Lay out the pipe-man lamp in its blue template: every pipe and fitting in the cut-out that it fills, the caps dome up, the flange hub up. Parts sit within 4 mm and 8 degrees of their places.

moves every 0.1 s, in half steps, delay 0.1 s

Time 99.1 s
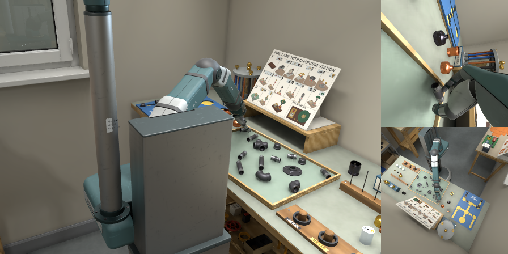C524 R574673644557581509484500599019t515523624i516571626m506544574e516579547

R500512500
R500504500
hold
hold
hold
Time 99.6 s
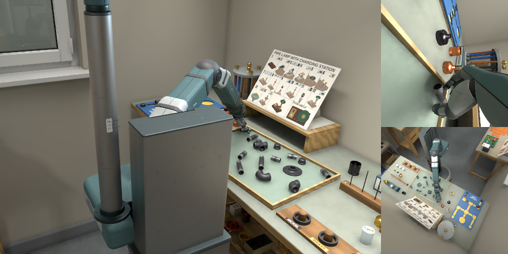C524 R574675644557581509484500599019t515523624i516571626m506544574e516580547

Rt500505500i500494500
hold
Ri500494500
Rt500504500i500493499
Rt500504500i500493500
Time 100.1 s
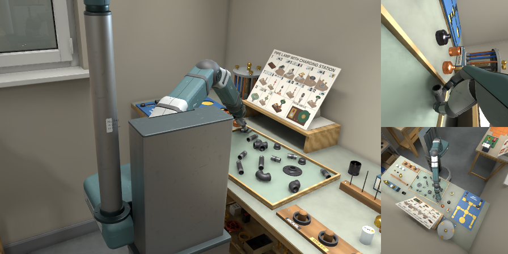C524 R574675644557581509484500599012t515527624i516565626m506544574e516580547

Rt500504500i500494500
Rt500501500i500499500
Rt501505499i501495498m500500499
Rt501510497i502490496m501500497
